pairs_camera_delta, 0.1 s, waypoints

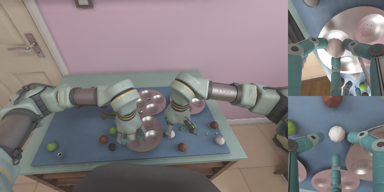R 124 137 596, 0 69 72, -100 -5 5, 46, tips 0 -31 147, 26 16 147, -26 16 147. L -50 156 557, 3 67 75, -32 -70 64, 30, tips 0 21 146, 21 -12 146, -20 -12 147. Base. Camera 598, 0 -69 -72

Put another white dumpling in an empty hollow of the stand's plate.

R: position x=-1 y=-1 z=+0 rotation rx=+0.0 ry=-0.1 rz=-0.1 grip=-1 index index_x=+0 index_y=+0 index_z=+0 middle middle_x=+0 middle_y=+0 middle_z=+0 | L: position x=+5 y=+0 z=+3 rotation rx=+0.1 ry=+0.2 rz=-0.1 grip=-15 thumb thumb_x=+0 thumb_y=-4 thumb_z=-1 index index_x=-4 index_y=+3 index_z=-2 middle middle_x=+6 middle_y=+4 middle_z=-2 | base forward=+0 left=+0 turn_left=+0.0
